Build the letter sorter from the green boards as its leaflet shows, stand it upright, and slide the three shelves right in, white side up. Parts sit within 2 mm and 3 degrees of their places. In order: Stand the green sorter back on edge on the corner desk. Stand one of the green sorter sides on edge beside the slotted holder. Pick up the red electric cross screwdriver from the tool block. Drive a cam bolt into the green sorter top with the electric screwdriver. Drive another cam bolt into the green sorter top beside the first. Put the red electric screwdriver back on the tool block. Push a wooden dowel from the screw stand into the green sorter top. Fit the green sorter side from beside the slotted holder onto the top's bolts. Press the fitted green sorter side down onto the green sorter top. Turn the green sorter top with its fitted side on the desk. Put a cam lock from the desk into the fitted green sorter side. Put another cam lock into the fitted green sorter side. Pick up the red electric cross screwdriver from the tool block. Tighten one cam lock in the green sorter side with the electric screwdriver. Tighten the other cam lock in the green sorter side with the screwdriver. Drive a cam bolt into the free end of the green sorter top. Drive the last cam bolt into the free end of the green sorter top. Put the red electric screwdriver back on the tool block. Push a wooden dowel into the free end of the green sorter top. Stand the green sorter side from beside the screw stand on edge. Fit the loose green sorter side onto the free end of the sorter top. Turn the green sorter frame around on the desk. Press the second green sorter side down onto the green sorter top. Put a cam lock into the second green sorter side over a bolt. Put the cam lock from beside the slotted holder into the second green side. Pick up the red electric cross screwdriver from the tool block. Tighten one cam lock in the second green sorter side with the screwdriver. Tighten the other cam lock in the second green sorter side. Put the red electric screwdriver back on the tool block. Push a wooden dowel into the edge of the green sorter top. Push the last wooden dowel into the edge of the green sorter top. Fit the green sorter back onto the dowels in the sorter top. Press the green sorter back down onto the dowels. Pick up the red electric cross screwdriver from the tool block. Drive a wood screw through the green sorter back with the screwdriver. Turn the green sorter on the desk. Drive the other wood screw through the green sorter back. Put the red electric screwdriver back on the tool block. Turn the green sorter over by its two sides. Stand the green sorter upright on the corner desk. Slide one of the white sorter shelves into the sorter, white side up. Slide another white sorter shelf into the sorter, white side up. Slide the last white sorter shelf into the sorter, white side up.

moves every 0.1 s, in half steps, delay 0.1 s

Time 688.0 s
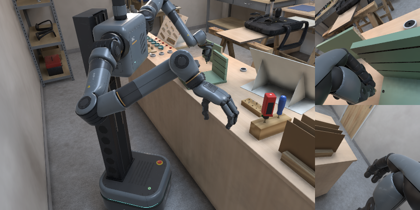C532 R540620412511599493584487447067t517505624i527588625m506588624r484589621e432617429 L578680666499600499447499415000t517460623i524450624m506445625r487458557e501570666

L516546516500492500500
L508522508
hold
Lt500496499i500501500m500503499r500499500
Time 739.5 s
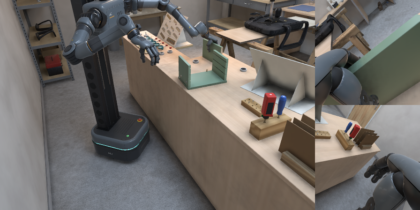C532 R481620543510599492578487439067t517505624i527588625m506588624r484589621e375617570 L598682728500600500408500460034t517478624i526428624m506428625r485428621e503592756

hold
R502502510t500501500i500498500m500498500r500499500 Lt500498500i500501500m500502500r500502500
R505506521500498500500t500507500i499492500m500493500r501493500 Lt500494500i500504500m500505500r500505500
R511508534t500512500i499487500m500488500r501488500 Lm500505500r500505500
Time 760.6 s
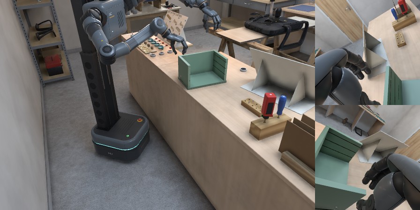C532 R521640618514599499598486486031t517523623i526570624m506570624r485571621e415623577 L580614665506600493423509563057t517490624i527417625m506416624r484416621e501561754

R442480399500522502500 L467428459503464505500e494460467
R442480399500522502500 L455442443501464506500e495462456
R442480401499520502500 L446464433501464506500
R443482403499520502500 L440482426503466505500
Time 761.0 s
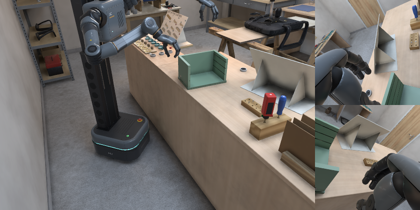C532 R510635598513599497595486472031t517523623i526570624m506570624r485571621e403620571 L572601656503600495409505542057t517490624i527417625m506416624r484416621e500555747

R443482403500520502500 L438500427503468503500
R444480401500520500500 L440514426503470503500e494488427
R444480401498520500500 L444532432503470503500e493494423
R443480403499520502500 L450550440501472504500e497508429
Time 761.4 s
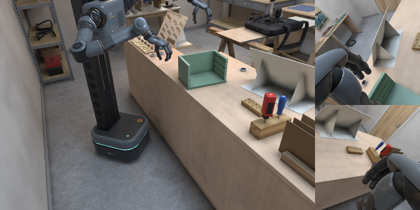C532 R496630573512599495589487457031t517523623i526570624m506570624r485571621e382612567 L557603638501600498401501515057t517490624i527417625m506416624r484416621e499551728

R443480403500520502500 L462570454501484504500e501520448
R443480405500520502500 L476582471e506528468
R449480412498518500500 L488580486e508530484
R454482423498516500500 L495570495
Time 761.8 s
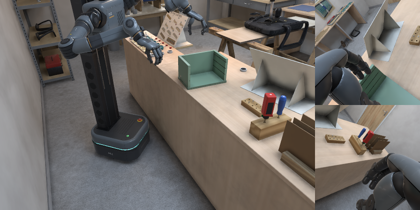C532 R484626552511599494582487444031t517523623i526570624m506570624r485571621e370606567 L551619630499600499400499508057t517490624i527417625m506416624r484416621e500556720

R465488441499514502500 L498550499
R476492463 L498534500
R489498482500504500500 L500516500
R497500495500502500500 L500506502
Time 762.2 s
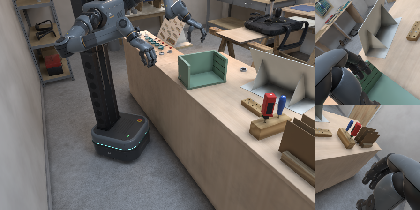C532 R479624543510599493578488439031t517523623i526570624m506570624r485571621e367605568 L551627630499600499400499508057t517490624i527417625m506416624r484416621e501559719

R500500500 L500500502
hold
hold
hold
B500500497
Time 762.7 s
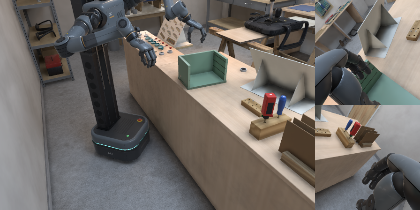C532 R479624543510599493578488439031t517523623i526570624m506570624r485571621e367606568 L551627630499600499400499509057t517490624i527417625m506416624r484416621e501560719

B500500489
B500500477
R498500499 L497500497 B500500465
R495500497 B500500455
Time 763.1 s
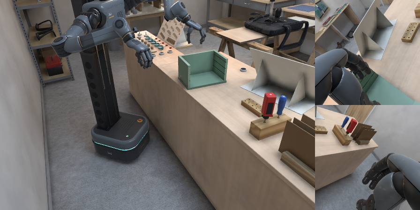C532 R472624539509599492575488435031t517523623i526570624m506570624r485571621e363605569 L548627623499600498401499513057t517490624i527417625m506416624r484416621e502560716

B500500446
R498500499 L498500499 B500500438
R498500500 B500500432
R498500500 B500500427
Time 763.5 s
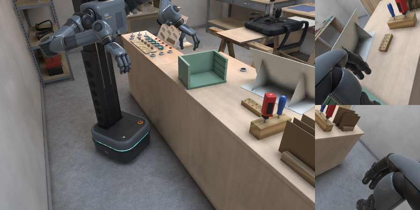C532 R444624528508599491563488423031t517523623i526570624m506570624r485571621e344606575 L534628597499600499404499530057t517490624i527417625m506416624r484416621e504560698

L498500499 B500500424
B500500422
R498500500 B500500422
B500500424
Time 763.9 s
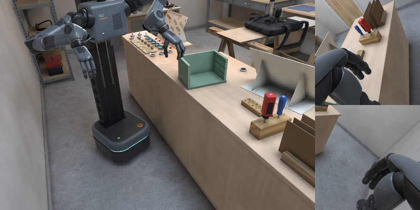C532 R399624520506599489541488410031t517523623i526570624m506570624r485571621e312606594 L503628564499600499415499553057t517490624i527417625m506416624r484416621e500560666

L500498502 B500500429
B500500436
B500500443
R502500501 L502500501 B500500452
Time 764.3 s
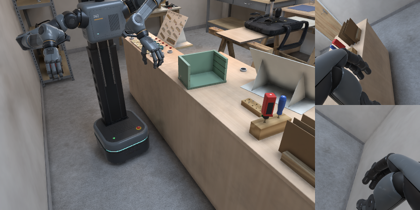C532 R367624521504599488524488404031t517523623i526570624m506570624r485571621e297606608 L478627546499600500426499568057t517490624i527417625m506416624r484416621e494560649

B500500462
L505500503 B500500473
R504498501 B500500484
R506498500 L505500503
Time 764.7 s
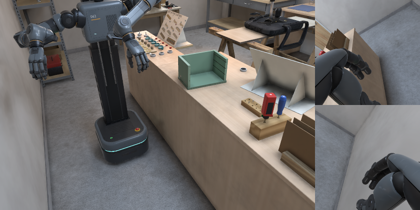C532 R348624525502599488513488402031t517523623i526570624m506570624r485571621e286606621 L461627537499600500434499576057t517490624i527417625m506416624r484416621e488560636

L504500501 B504500500
B511500501
B518500501
B524500501
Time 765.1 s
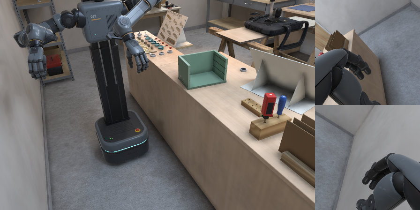C532 R350623522502599487513487402031t517523623i526570624m506570624r485571621e288606617 L463627534499600499434500576057t517490624i527417625m506416624r484416621e490560632

B530500501
B536500500
B541500500
B547500500
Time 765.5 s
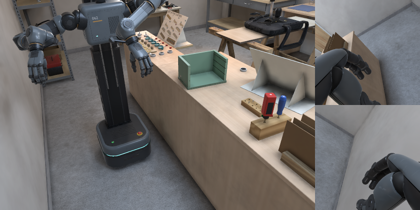C532 R356624510502599488513487402031t517523623i526570624m506570624r485571621e292606607 L468627522499600499434499575057t517490624i527417625m506416624r484416621e494560623

B551500500
R501502496 B556500500
B560500500
B562500501
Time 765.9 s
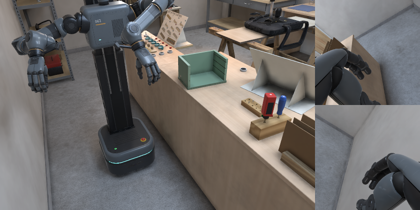C532 R365624488502599488513488402031t517523623i526570624m506570624r485571621e301606587 L478627500498600499434499575057t517490624i527417625m506416624r484416621e503560602

B565500501
B568500501
B568500500
B569500500
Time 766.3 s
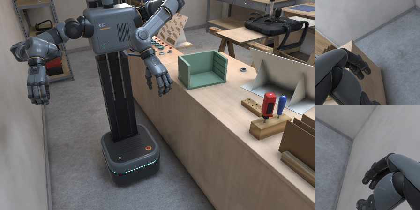C532 R377624461502599488514488402031t517523623i526570624m506570624r485571621e312606560 L490627474498600500434499575057t517490624i527417625m506416624r484416621e514560576

B570500500
B569500500
B567500500
B565500501
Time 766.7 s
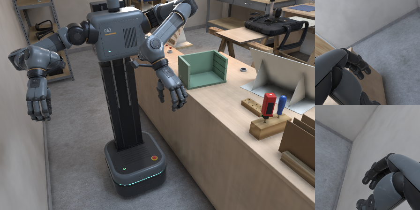C532 R391624429502599488514488402031t517523623i526570624m506570624r485571621e327606525 L503628442498600500434499575057t517490624i527417625m506416624r484416621e529560541

B563500501
B559500500
B556500500
B552500500
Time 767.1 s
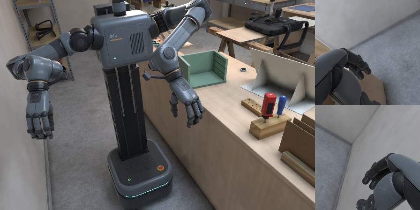C532 R401624405502599488514488402031t517523623i526570624m506570624r485571621e338606501 L514628418498600500434499575057t517490624i527417625m506416624r484416621e540560517

B547500500
B542500500
B536500500
L499498504 B531500500
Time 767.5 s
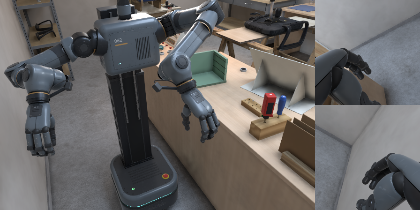C532 R408624389502599488514488402031t517523623i526570624m506570624r485571621e344606487 L521628402498600500434499575057t517490624i527417625m506416624r484416621e546560503

B524500500
B518500500
R499498504 B511500500
B505500501
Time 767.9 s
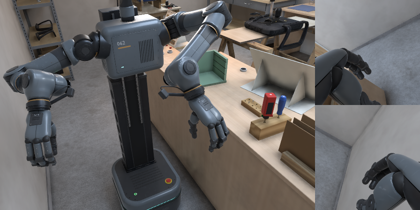C532 R412624380502599488514488402031t517523623i526570624m506570624r485571621e349606477 L525628393498600500434499575057t517490624i527417625m506416624r484416621e550560493

B501500506
B500500515
B499500528
R506500499 B499500540
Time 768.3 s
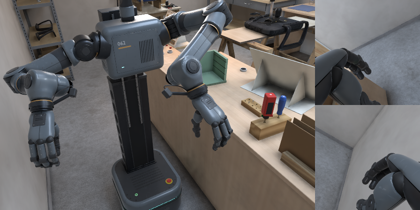C532 R419624379503599488518488402031t517523623i526570624m506570624r485571621e352606471 L531627396499600500431499572057t517490624i527417625m506416624r484416621e553560496

L506502500 B500500550
L507500502 B500500558
R502498501 L505500503500498500500 B500500564
B500500570
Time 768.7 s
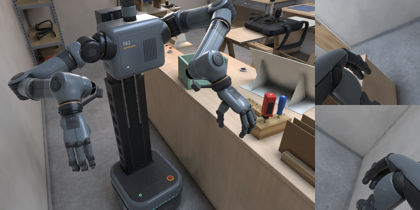C532 R449624375505599489534488407031t517523623i526570624m506570624r485571621e367606455 L557628411499600499419499559057t517490624i527417625m506416624r484416621e561560514

R502500501 B500500574
B500500578
B500500579
B500500577
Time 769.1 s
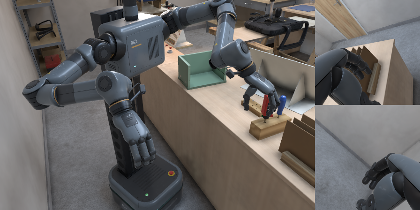C532 R485624377507599490552488416031t517523623i526570624m506570624r485571621e385605441 L582628435499600499409499541057t517490624i527417625m506416624r484416621e565560533

B500500573
B500500568
B500500562
B500500553
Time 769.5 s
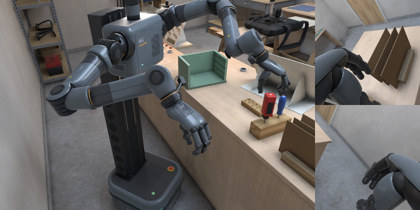C532 R525624390509599492571488431031t517523623i526570624m506570624r485571621e416605426 L606628469499600499402499518057t517490624i527417625m506416624r484416621e565560563

R498498499 B500500543
L498498499 B500500533
R496500499 L497498497 B500500522
B500500510
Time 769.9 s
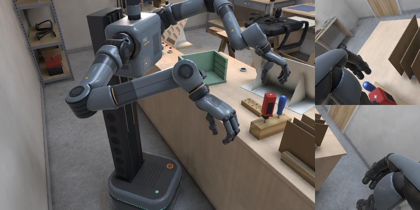C532 R541624398510599493578488439031t517523623i526570624m506570624r485571621e430605423 L614627486499600499400499508057t517490624i527417625m506416624r484416621e563560575

R495500497 L497500497
R497500497 L497500497
hold
hold
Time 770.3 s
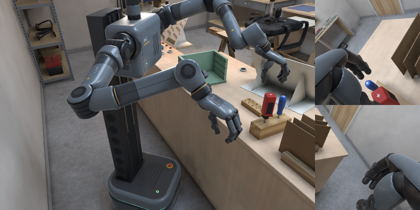C532 R541624398510599493578488439031t517523623i526570624m506570624r485571621e430606423 L614627486499600499400499507057t517490624i527417625m506416624r484416621e563560575

hold
L503510505
L507520511
L512530514502498500500
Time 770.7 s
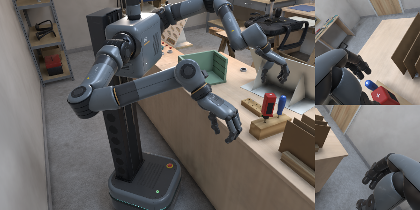C532 R541624398510599493578488439031t517523623i526570624m506570624r485571621e430606423 L614630487499600499400499507057t517490624i527417625m506416624r484416621e564561575

L515534517
L512530516
L509520510500498498500
L503510505
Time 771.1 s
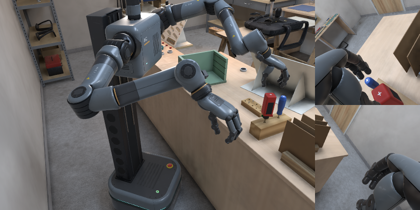C532 R541624398510599493578488439031t517523623i526570624m506570624r485571621e430606423 L617636490500600500400500506057t517490624i527417625m506416624r484416621e565564576

hold
L500500500
hold
hold
hold
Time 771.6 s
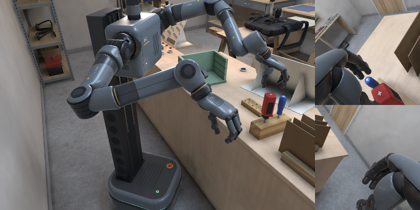C532 R541624398510599493578488439031t517523623i526570624m506570624r485571621e430606423 L617636490500600500400500506057t517490624i527417625m506416624r484416621e565564576

hold
L500498500
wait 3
L500508502500492500500
L500516500500482502500
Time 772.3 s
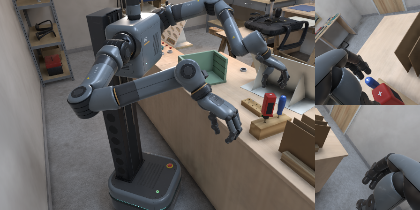C532 R541624398510599493578488439031t517523623i526570624m506570624r485571621e430606423 L617636490500600500400500505057t517490624i527417625m506416624r484416621e565564576

L498522500500474502500
L500524498500472500500e494510468
L500536498500478500500
L500548500500488500500
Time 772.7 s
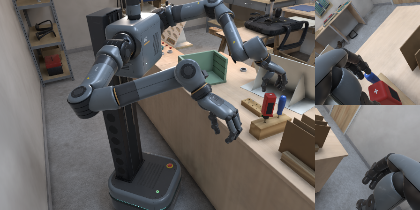C532 R541624398510599493578488439031t517523623i526570624m506570624r485571621e430605423 L617641490500600500401499486057t517490624i527417625m506416624r484416621e564567571

L499560502500494500500
L500564500
L500568500e500534482
L500562498
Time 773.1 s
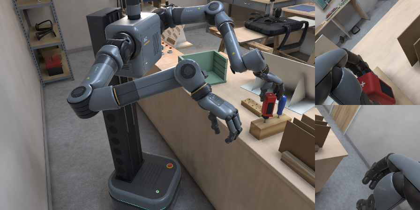C532 R541624398510599493578488439031t517523623i526570624m506570624r485571621e430606423 L617657490499600500402499482057t517490624i527417625m506416624r484416621e564576566

L498548500500500500500
L498534500
L500516500
hold
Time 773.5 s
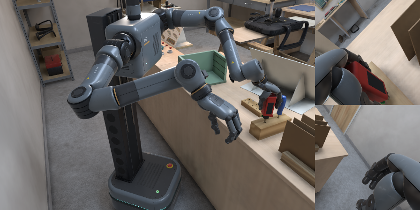C532 R541624398510599493578488439031t517523623i526570624m506570624r485571621e430606423 L617665489499600500402499482057t517490624i527417625m506416624r484416621e564580565

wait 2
L500502502
L500504502
L500506500
L500506500
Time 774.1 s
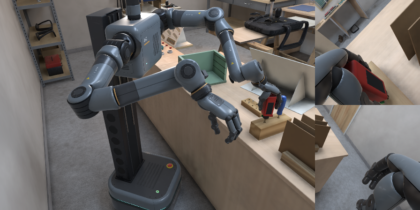C532 R541624398510599493578488439031t517523623i526570624m506570624r485571621e430606423 L617665490499600500402499482057t517490624i527417625m506416624r484416621e564581565

L500506500
L500506500
L500500502
hold
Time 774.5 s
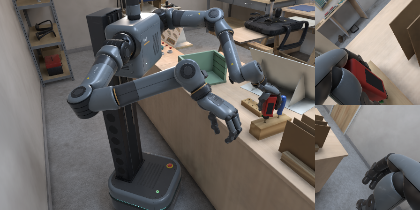C532 R541624398510599493578488439031t517523623i526570624m506570624r485571621e430606423 L617666489499600500402499482057t517490624i527417625m506416624r484416621e564581565

hold
hold
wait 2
Lt500495500i500505500m500505500r500505500
hold
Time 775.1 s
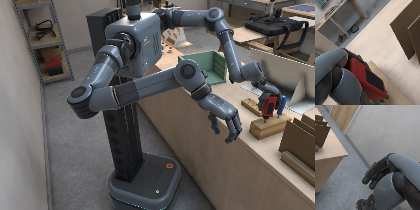C532 R541624398510599493578488439031t517523623i526570624m506570624r485571621e430606423 L617666490499600500402499482057t517490624i527417625m506416624r484416621e564581565

Li500505500m500505500r500505500
Lt500502500i500505500m500505500r500505500
Li500505500m500499500r500505500
Li500505500m500499500r501506500
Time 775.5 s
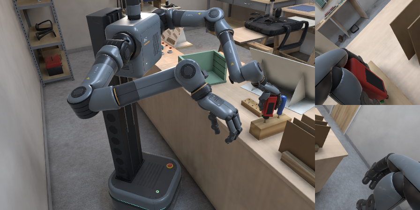C532 R541624398510599493578488439031t517523623i526570624m506570624r485571621e430606423 L617666490499600500402499482048t517487624i526423625m506421625r485423621e564581565

Li500505500r501506500
Lt501492500m500503500r500503500
Lt502471495i499514497m500508499
Lt504455486i498524493m500513497
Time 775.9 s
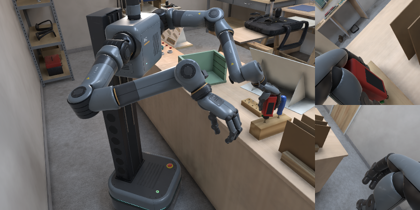C532 R541624398510599493578488439031t517523623i526570624m506570624r485571621e430606423 L617666490499600500402499482045t517485624i526426625m506421625r485429621e564581565

Lt504457483i498529490m500515496
Lt505456481i497532488m500519494
Li497534487m500521494r500505500
Lt507457481
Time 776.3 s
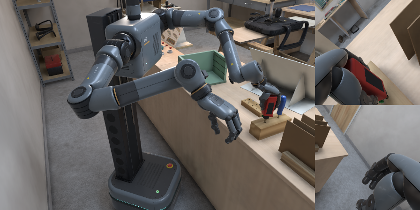C532 R541624398510599493578488439031t517523623i526570624m506570624r485571621e430606423 L617666490500600500402500482036t516478623i526427625m506422624r485429621e564581565

hold
hold
hold
hold
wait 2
